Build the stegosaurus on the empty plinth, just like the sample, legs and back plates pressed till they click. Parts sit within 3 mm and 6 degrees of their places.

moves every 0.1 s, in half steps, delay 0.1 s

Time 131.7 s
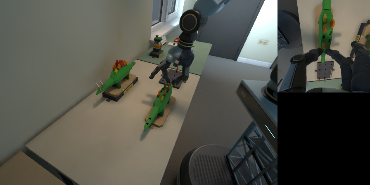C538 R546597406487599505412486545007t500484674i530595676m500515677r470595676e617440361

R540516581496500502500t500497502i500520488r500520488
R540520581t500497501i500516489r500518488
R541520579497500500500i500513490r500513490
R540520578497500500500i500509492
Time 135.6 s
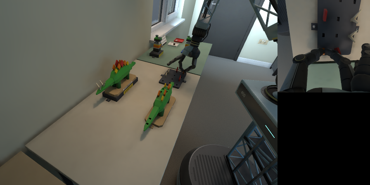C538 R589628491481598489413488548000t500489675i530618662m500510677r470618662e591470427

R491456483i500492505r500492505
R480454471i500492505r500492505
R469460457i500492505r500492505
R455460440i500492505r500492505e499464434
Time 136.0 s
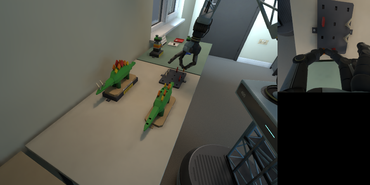C538 R587620487481598490413488548000t500489674i530608669m500510677r470608669e593464420

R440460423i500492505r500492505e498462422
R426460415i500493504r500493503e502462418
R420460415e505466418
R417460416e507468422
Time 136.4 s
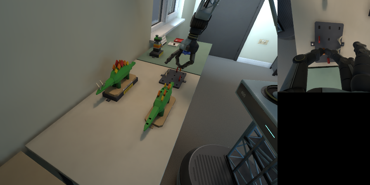C538 R575612473481598490413488548000t500489674i530599675m500510677r470599675e594456405

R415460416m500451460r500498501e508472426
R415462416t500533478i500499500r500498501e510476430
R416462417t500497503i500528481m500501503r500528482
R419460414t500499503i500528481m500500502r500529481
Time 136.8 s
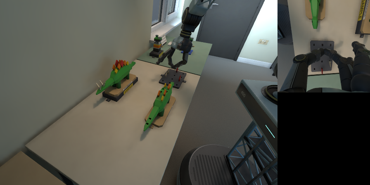C538 R558603455481598490413489548000t500491673i530597676m500507676r470596676e595450388

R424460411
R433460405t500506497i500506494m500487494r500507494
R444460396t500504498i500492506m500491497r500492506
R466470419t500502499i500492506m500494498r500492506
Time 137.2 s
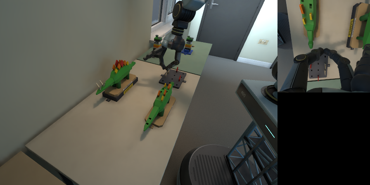C538 R542595437482598490413489548000t500489676i530623658m500508678r470623658e600446376

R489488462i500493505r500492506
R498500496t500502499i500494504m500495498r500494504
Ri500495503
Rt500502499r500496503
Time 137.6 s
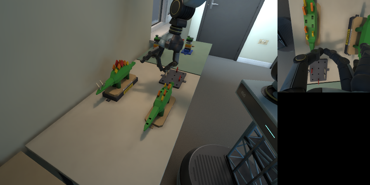C538 R538592426482598490413489548000t500488676i530614665m500508678r470614665e605443371

R500500500i500498502m500496498
Rt500493503i500501500m500506502r500501500
Rt500466509i500505497m500532508r500506496
Rt500442507i500510493m500561506r500511492
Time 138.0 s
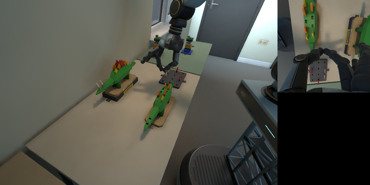C538 R538592426482598489413489548000t500487676i530611667m500509679r470611667e605443371

Rt500435500i500511491m500568499r500511491
Rt500447493i500509493m500547495r500508493
Rm500531492
Rt500483494m500515495r500502498
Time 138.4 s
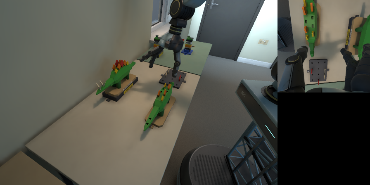C538 R538592426481598489413489548128t500425682i530622659m500576683r470622659e605444371

Rt500491497m500508497
Rt500494497
R509500502t500496498
R520498505501500499500t500499499
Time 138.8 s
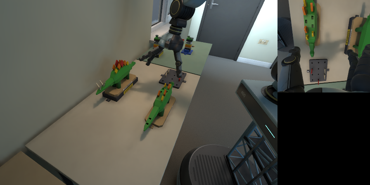C538 R538592426481598489413489548153t500408677i530625657m500590679r470624657e605444371

R540496510501500496500
R561496513
R584498521500500494500
R602496526501498493500
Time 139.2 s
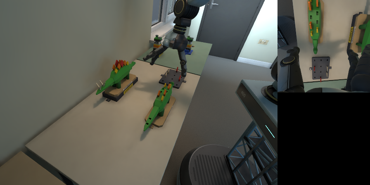C538 R545591428483598490413490548153t500407676i530625657m500590678r470624657e610442372

R611496527502498491500
R613494528502500491500
R614494529501500490500
R613496528501500490500
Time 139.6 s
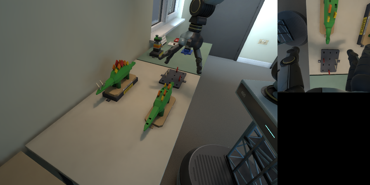C538 R567590433487599491412493547153t500407676i530625657m500590678r470624657e622439373

R604496526501500490500
R593496523502498491500
R576498518502498491500
R560498515501500493500
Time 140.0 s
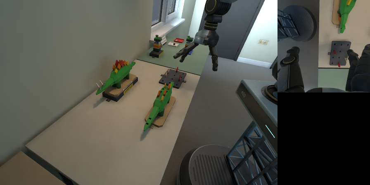C538 R589589438492599491412497547153t500407676i530625657m500590678r470624657e632437374

R541498508
R526500507501500496500
R513500504
hold
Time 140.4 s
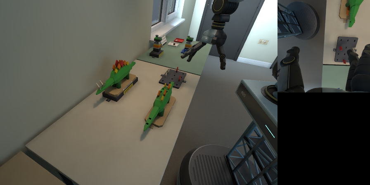C538 R599589441495600492411499547153t500407676i530625657m500590678r470624657e636437374

hold
hold
hold
hold
hold
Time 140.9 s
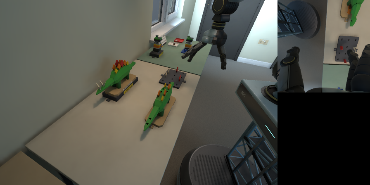C538 R599589441496600492411500546153t500407676i530625657m500590678r470624657e636437374

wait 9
R493502496497500503500t500503500m500497500
R487508491493498505500t500507500m500494500
R475516480486496509500t500510500m500491500
R462524470481496515500t500511499m500490499
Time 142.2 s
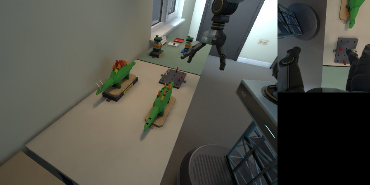C538 R597590439494599489411500546150t500412676i530625657m500585679r470624657e634437374

R449534458473496521500t500510499m500490499e414520532
R437542450466496523500t500508500m500490500e393530548
R428548445463496526500t500507500m500490500
R428548445461496527500t500506500m500489500
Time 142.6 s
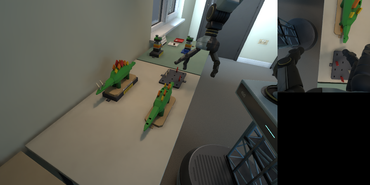C538 R585597430481593469410496543126t500424676i530625657m500573678r470624657e618441380

R436544449463498526500t500507500m500489500
R443538456467498521500t500507500m500489500
R455530464474498517500t500508500m500495500
R465522470479500514500t500508500m500495500
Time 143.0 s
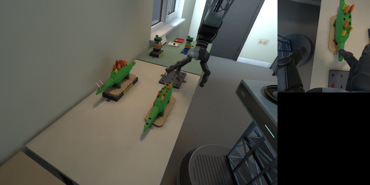C538 R572606419469580448410493542105t500431676i530625657m500560678r470624657e599450395

R477516481483500509500t500508500m500496500
R485510489490500505500t500509500
Ri500498501m500484499r500498502
R498500496499500501500t500498500i500500499m500499500r500501500
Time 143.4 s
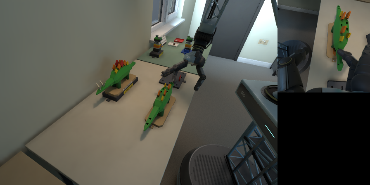C538 R567608416466573441410492543092t500440676i530625657m500555678r470624657e592456402

Rt500499500i500501499
Rt500502499
Rt500504500
hold
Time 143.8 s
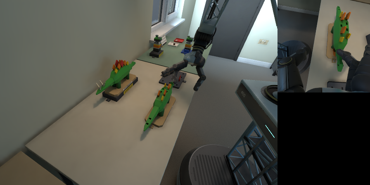C538 R567608415465572440410492543090t500441676i530625656m500554678r470625656e592456402

hold
R490500505t500501500m500498500
R476500511t500504500m500495500
R461502519e479512499
R449502523t500504500m500495500e472516501
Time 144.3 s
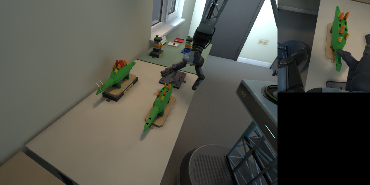C538 R565608417465572440410492543086t500444676i530625657m500553678r470625656e591457402

R443506523500502503500t500504500m500495500e470520505
R446512523t500505500m500495500
R462528514m500495500
R476540505t500505500m500495500
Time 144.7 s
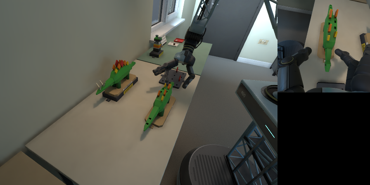C538 R554610421464572440410491543076t500448676i530625657m500547678r470625656e584461403

R490548499t500505500m500495500
R496550496t500505500m500495500
R498550496t500505500m500495500
R498550496t500505500m500495500
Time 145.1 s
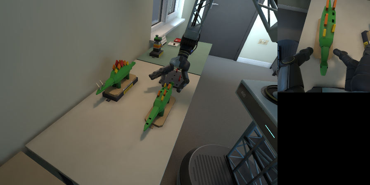C538 R551619422464572440410491543065t500454676i530625657m500541678r470625656e578467408

R498544496t500505500m500495500e471532517
R500534497t500505500m500495500
R500520497t500505500m500495500
R500510500t500505500m500494500
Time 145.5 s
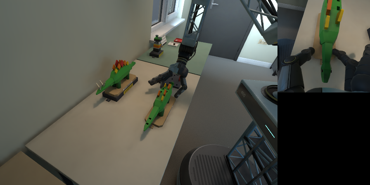C538 R550628421464572440410491543054t500459676i530625657m500536678r470625656e572474412

R500506500t500506500m500494500
R500504500t500506500m500494500
R500504500t500506500m500494500
R501504499t500506500m500494500
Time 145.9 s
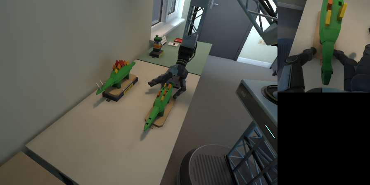C538 R550630421464572440410491543042t500465676i530625657m500529678r470625656e572475413

R500504500t500506500m500494500
R500504500t500506500m500494500
R500504500t500506500m500494500
Rt500506500m500494500
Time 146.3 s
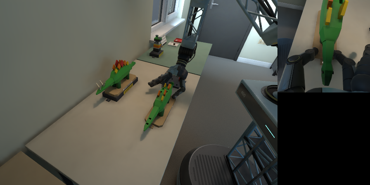C538 R551631421464572441410491543028t500471676i530625657m500522678r470625656e571476414

R500502500t500506500m500494500
Rt500506500m500494500
Rt500506500m500494500
Rt500506500m500494500
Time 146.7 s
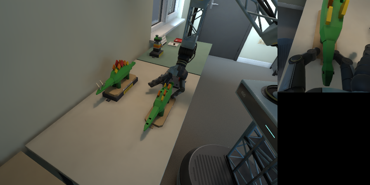C538 R551631421464572440410491543015t500477676i530625657m500515678r470625656e571476414

Rt500506500m500494500
Rt500506500m500495500
Rt500503500m500499500
Rt500515493i500496503m500476487r500497502
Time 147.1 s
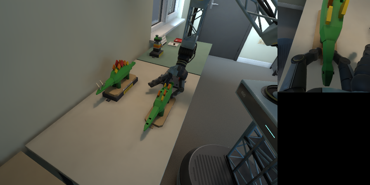C538 R551631421464572440410491543004t500483676i530625657m500510679r470625656e571476414

Rt500528484i500493506m500456469r500494505
Rt500534479i500493506m500450461r500493506
Rt500528484i500492506m500457469r500492506
Rt500522489i500492506m500463477r500492506
